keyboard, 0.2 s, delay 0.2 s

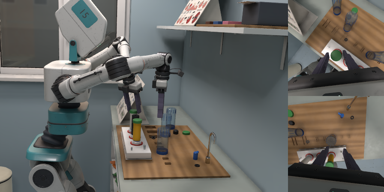R 97 398 1439, 0 100 0, -11 0 -99, 58. L -33 441 1644, 18 95 25, 79 0 -61, 57. Base. Camera 619, 1 22 98, 100 -5 0

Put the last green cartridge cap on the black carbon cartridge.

L> d1 r5 q1
